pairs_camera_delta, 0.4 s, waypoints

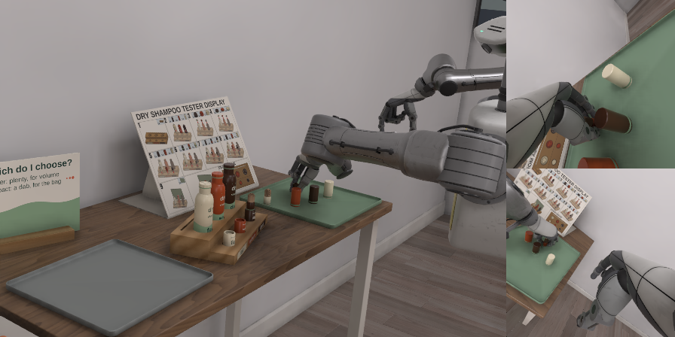R 436 -112 2058, -7 96 29, -83 -22 51, 51, tips 11 4 134, 16 95 135, 6 47 81, -11 44 71. L 131 66 2033, -44 84 33, 1 37 -93, 15, tips 16 -35 135, 26 -66 136, 6 -66 136, -11 -44 71. Base. Camera 1497, 7 -96 -28

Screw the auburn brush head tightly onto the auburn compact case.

R: position x=-9 y=-5 z=-3 rotation rx=-0.1 ry=-1.1 rz=+0.2 grip=-21 thumb thumb_x=+3 thumb_y=+16 thumb_z=+0 index index_x=+0 index_y=-12 index_z=+0 middle middle_x=+1 middle_y=-1 middle_z=+0 ring ring_x=+0 ring_y=+0 ring_z=-1 | L: position x=+0 y=+0 z=+0 grip=-15 thumb thumb_x=+1 thumb_y=-12 thumb_z=-5 index index_x=-1 index_y=+7 index_z=-2 middle middle_x=+0 middle_y=+5 middle_z=-3 ring ring_x=+0 ring_y=+0 ring_z=-3 | base forward=+0 left=+0 turn_left=+0.0
